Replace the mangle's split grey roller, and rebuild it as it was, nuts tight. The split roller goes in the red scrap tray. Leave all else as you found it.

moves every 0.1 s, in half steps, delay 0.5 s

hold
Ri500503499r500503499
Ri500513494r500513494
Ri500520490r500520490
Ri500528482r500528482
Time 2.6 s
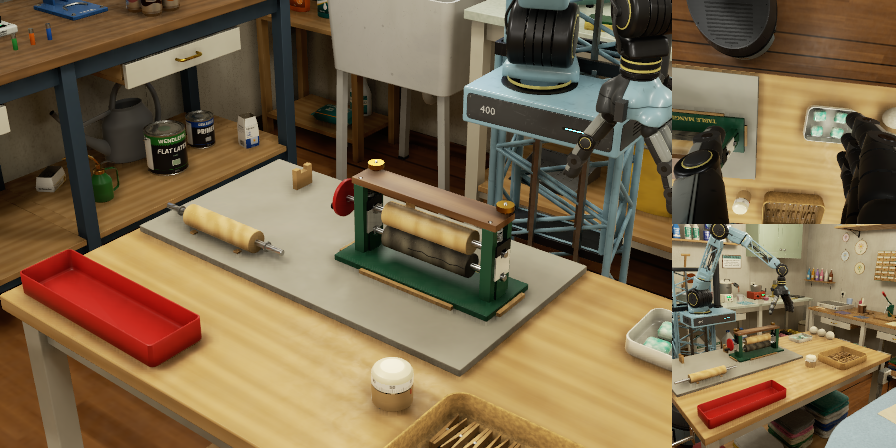C528 R611673614500600499579500439152t500408676i530590678m500590678r470590678e591545712

Ri500522485r500522485
Ri500515489r500515489
Ri500507494r500507494
hold
Ri500501499r500501499
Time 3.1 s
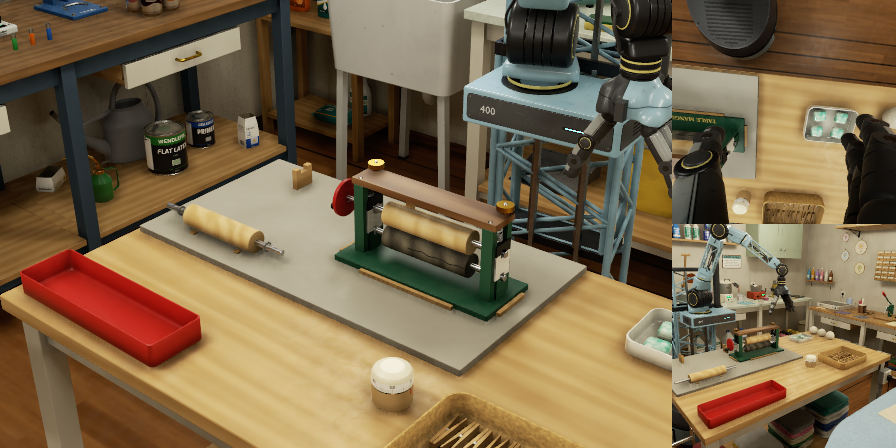C528 R611673614500600499579500439152t500408676i530605671m500590678r470605671e591545712

R493492505500504500500t500504500m500497500
R482482508500510500500t500507500m500493500
R467480517500520500500t500510500m500490500
R451490524500528500500t500511500m500490500
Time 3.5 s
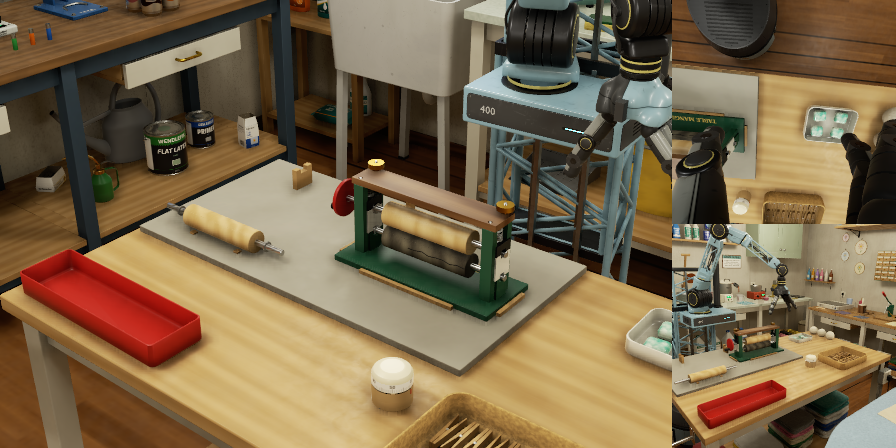C528 R611673614500600499579500439152t500407676i530622660m500590678r470622660e591545712

R441498529500534500500t500510499m500490499
R437500530500536500500t500508499m500489499
R436500532500536500500t500506499m500489499
R439498532502536501500t500506500m500490500
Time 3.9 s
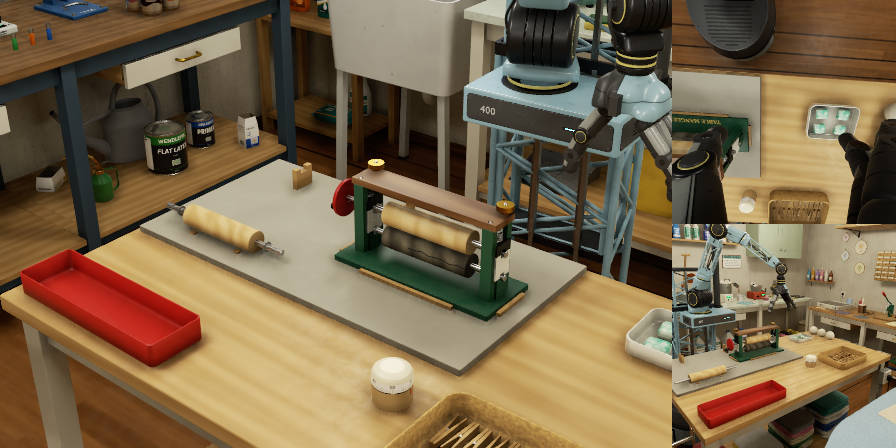C528 R608670615500600499576500435149t500413676i530622659m500585679r470622659e591544713

R439500532502536501500t500507500m500490500
R437500530500536500500t500508500m500489500
R436500532500536500500t500508500m500488500
R437498530500536500500t500509500m500488500
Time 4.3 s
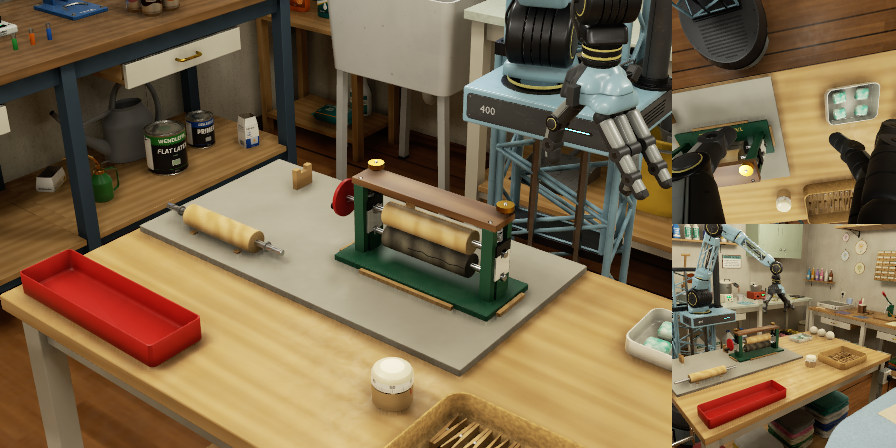C528 R596670621500600499557499418124t500424676i530623659m500571678r470623659e591542720

R440500530502536501500t500509500m500488500
R437500530502536501500t500509500m500488500
R437500530500536500500t500509500m500488500
R437500530500536500500t500509500m500488500
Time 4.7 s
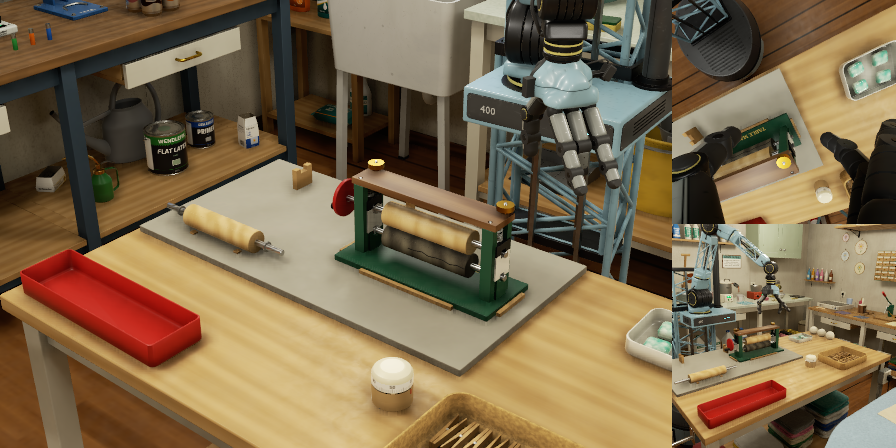C528 R582670628500600499532499405104t500431676i530623659m500559678r470623659e590540726

R439500532502536501500t500509500m500488500
R439500532502536501500t500509500m500489500
R439500532500536500500t500510500m500496500
R437498530500536500500t500511500m500496500
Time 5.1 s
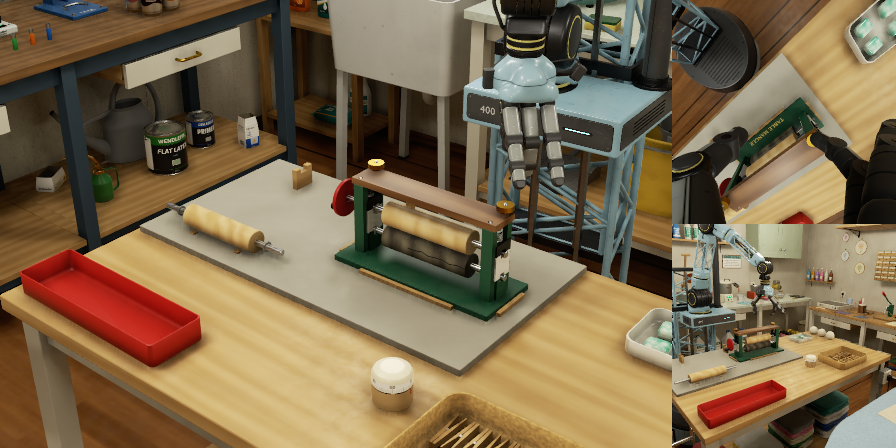C528 R569670634500600499506499400081t500440676i530623659m500545678r470623659e590539730

R437500530502536501500t500512500
R440500530502536501500t500512500
R439500532502536501500t500508500m500500501
R437500530500536500500t500510498i500500499m500484496r500500499
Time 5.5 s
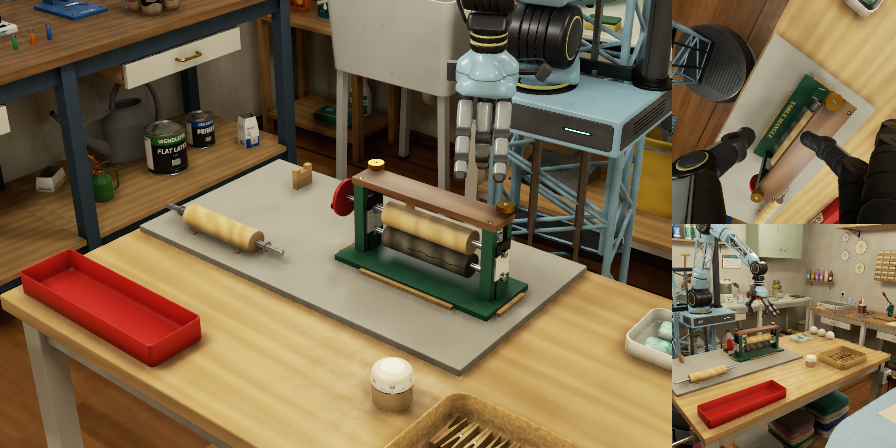C528 R556670641500600500478500402057t500450676i530623659m500531678r470623659e588538733

R437500530500536500500t500502500i500502498m500499500r500502498
R437500530502536501500t500503500m500502500
R440500530500536503500t500502501
R437500530499536502500t500502500i500505496r500505496
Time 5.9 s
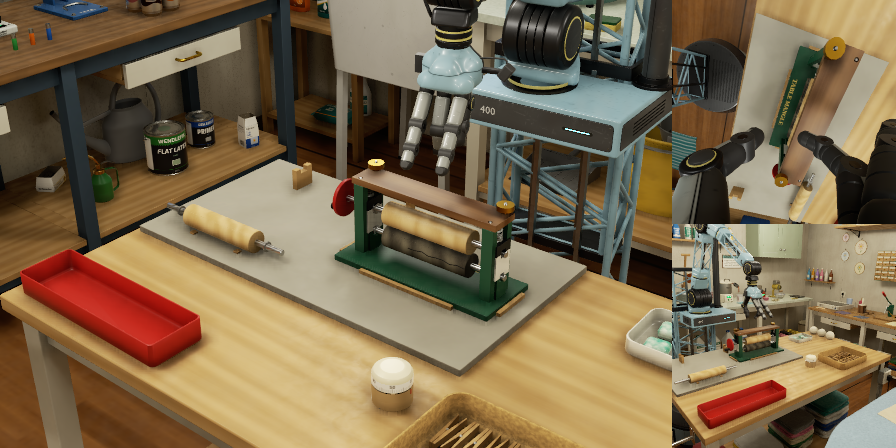C528 R543670648500600500453500412043t500463676i530623659m500529678r470623659e587538734

R439500532500536500500
R440500530502534501500i500503497r500503497
R451508524502528501500i500501499r500501499
R466518515500520500500
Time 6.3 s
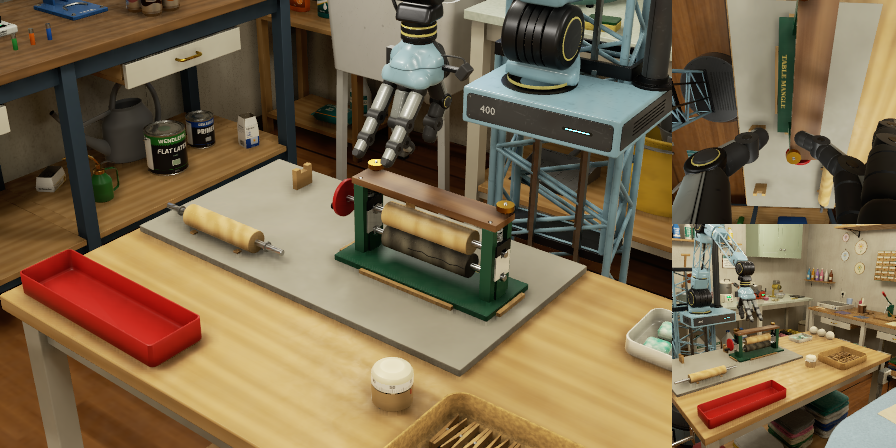C528 R527670655500600500428500430036t500468676i530621660m500527678r470621660e583538735

R482518508500510500500
R493508505
hold
R500500500
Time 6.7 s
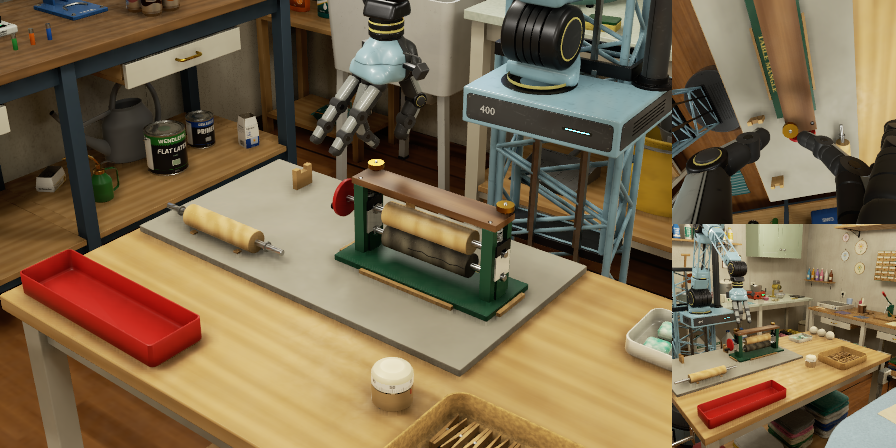C528 R516670661500600500414500448036t500469676i530625657m500528678r470625657e581539734

hold
hold
R501516498498502506500
R501534496496502507500
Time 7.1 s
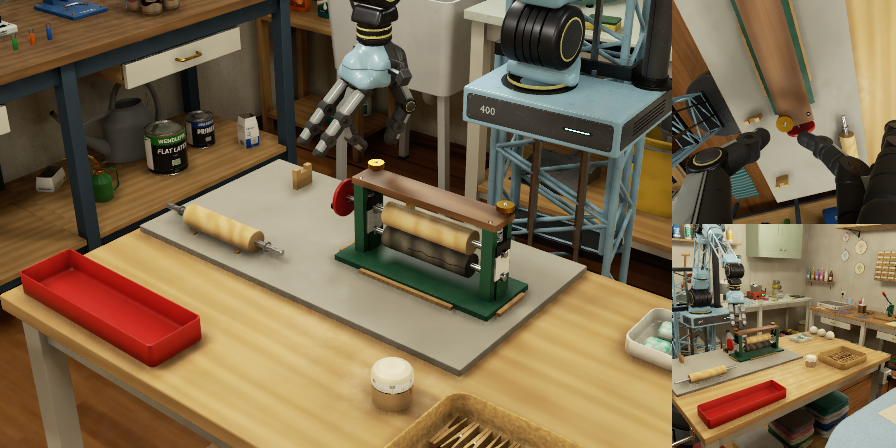C528 R513673663500600500411500454036t500469676i530625657m500528678r470625657e578540733

R503540497498502506500
R501534498
R500526500499500502500
R500520500
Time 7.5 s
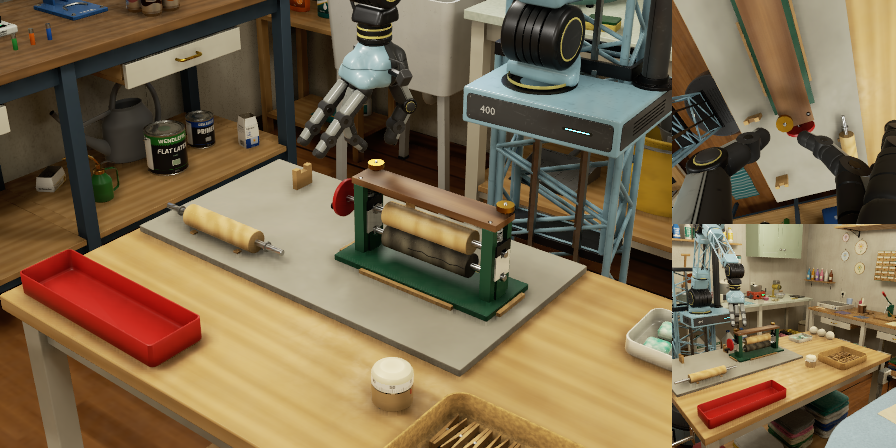C528 R513674663499600499411499455036t500469676i530625657m500528678r470625657e578540733

hold
R500502500
hold
hold
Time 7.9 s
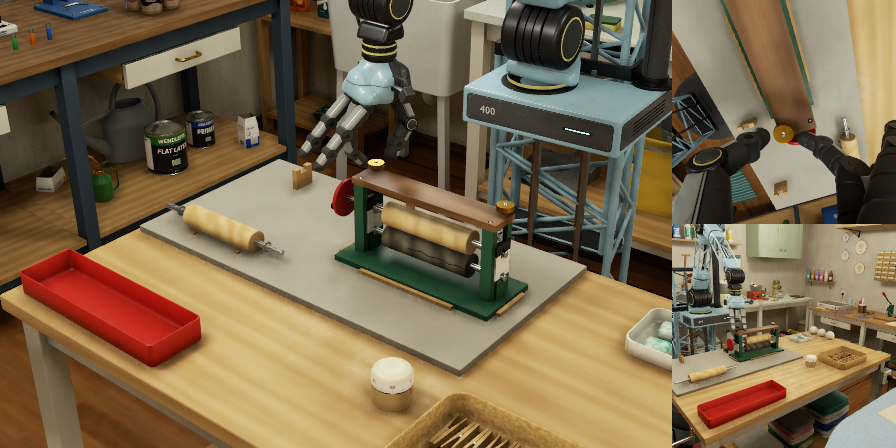C528 R513681662496600498411496456036t500469676i530625657m500528678r470625657e577541730

Rt500503500m500497500
Rt500507500m500494500
Rt500510500m500491500
Rt500503499i500499501m500496499r500499501
Rt500510496i500496504m500484494r500496504
Rt500520491i500493506m500470486r500493506
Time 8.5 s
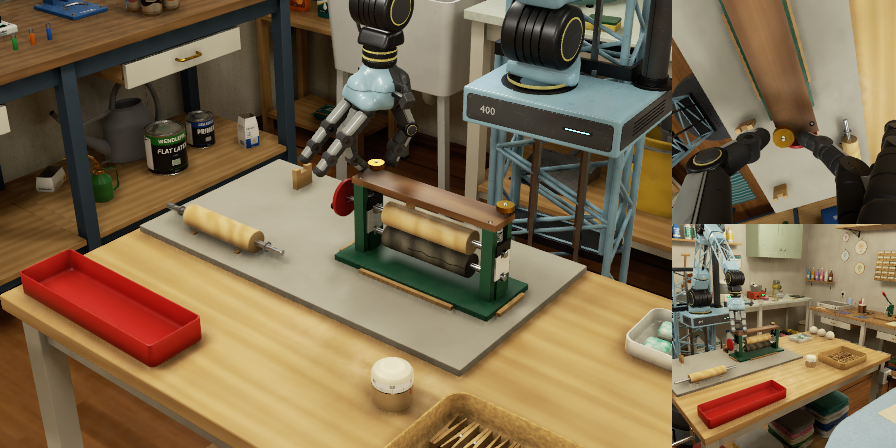C528 R513683662496600498411495455035t500469676i530625657m500528678r470625657e576541729

Rt500527488i500492507m500461480r500492507
Ri500490508m500463481r500490508
R500498500500494500500t500527489i500493505m500462481r500493505
R499498502500482500500i500494504r500494504
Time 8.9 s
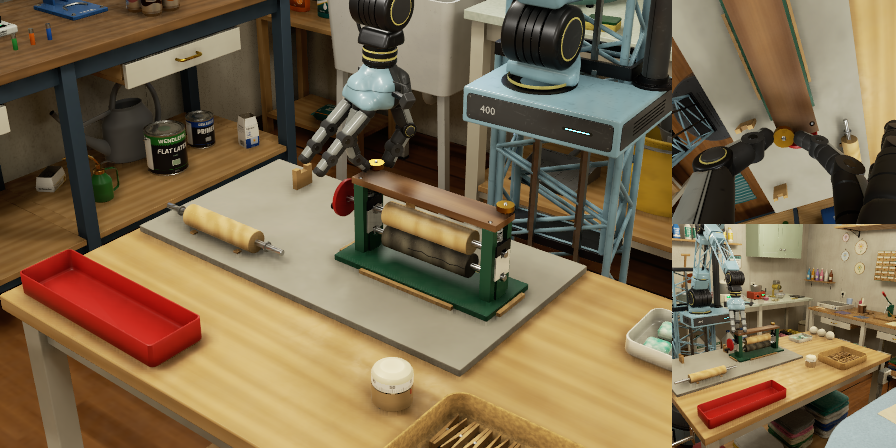C528 R513683662496600498411495455025t500474676i530625657m500523678r470625657e576541729

R499498502500466500500t500526489i500496503r500496503
R499498502500450500500i500495503m500462480r500495503
R499498502500434500500
R499498502498424499500
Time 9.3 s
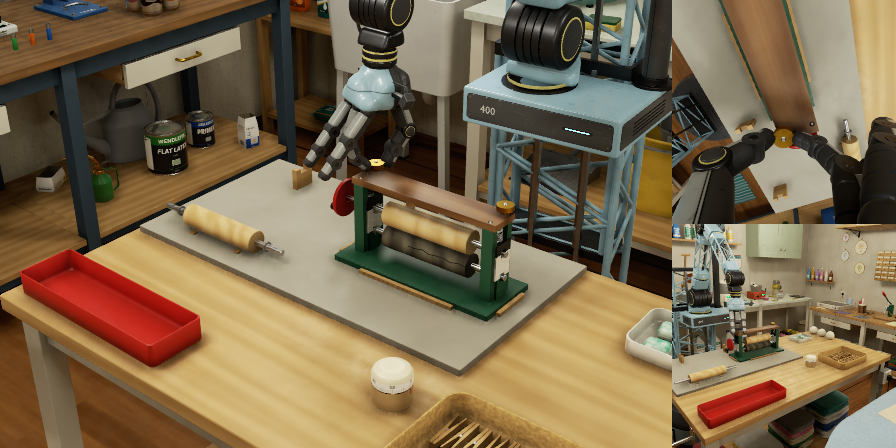C528 R513683662496600498411495454021t500476675i530613667m500520677r470613667e576541729

R499498502498418499500i500497502r500497502
R499498502500416500500i500496502r500496502
R499498502500418500500
R499498502500418500500
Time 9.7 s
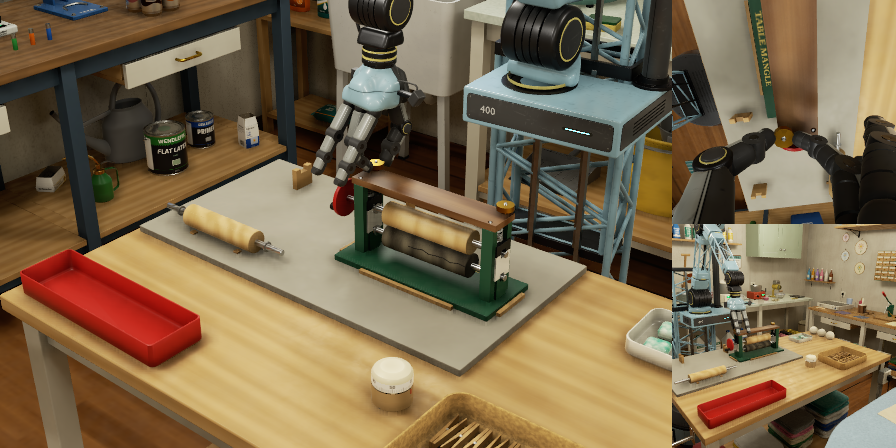C528 R513683662497600497433495426021t500477675i530606671m500521677r470606671e575541731

R499498502500416500500i500497501r500497501
R497498500500416500500
R497498500501414498500i500496502r500496502
R499498502501414498500i500496502r500496502
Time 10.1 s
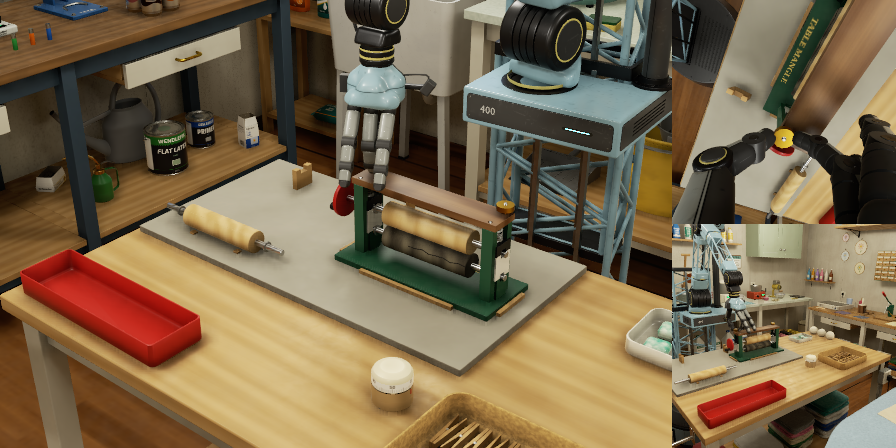C528 R513683662499600495481495402021t500477675i530603673m500521677r470603673e573541733

R497498500500414500500
R497498500500422500500
R499498502500432500500
R500498500500456500500
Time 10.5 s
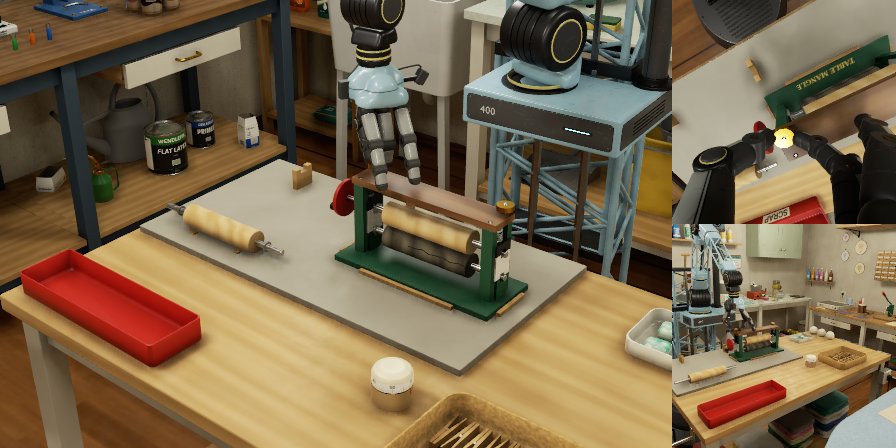C528 R513683662501600496541495409021t500477675i530599674m500521677r470599674e570542734

hold
R499498502500498500500
hold
Rt500523490i500499500m500464482r500499500
